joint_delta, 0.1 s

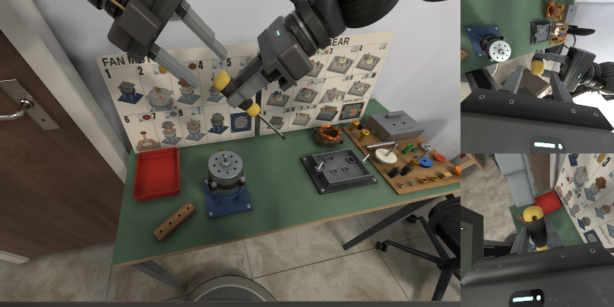R joints 125 33 -93 119 -39 26 111, 426 -9 318, 0 70 -71, 100 -1 0, 33. L joints 135 36 -102 116 -32 36 22, 427 39 365, 0 -70 -71, 0 -71 70, 56. Torso joints 618. Base. Head 0 50. Camera 128 0 509, 64 0 -77, 0 -100 0

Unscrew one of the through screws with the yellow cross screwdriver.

R500500500500499500500468 L495495500503502490503500
